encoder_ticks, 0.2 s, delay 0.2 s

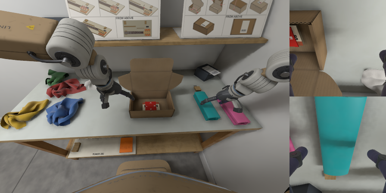R joints 117 64 -123 114 -64 -7 47, 417 -405 872, 31 1 -95, -1 100 1, 95, tips 0 -56 146, 0 55 147. L joints 117 15 -105 110 -71 3 95, 417 112 936, 28 -7 -96, 1 100 -7, 126, tips 0 74 146, 0 -74 147. Torso joints 446. Base. Head -3 49. Camera 104 -6 1312, 66 -3 -75, -5 -100 0
3380,2777,654,3341,1320,1965,2579,95,0,-56,146,0,55,147,3376,2217,850,3296,1240,2080,3130,126,0,74,146,0,-74,147,446,0,0,2048,2015,2603

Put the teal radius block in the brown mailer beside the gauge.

3318,2744,649,3278,1379,1950,2549,95,0,-56,146,0,56,147,3376,2217,850,3295,1241,2080,3129,126,0,74,146,0,-74,146,446,0,0,2048,2014,2603
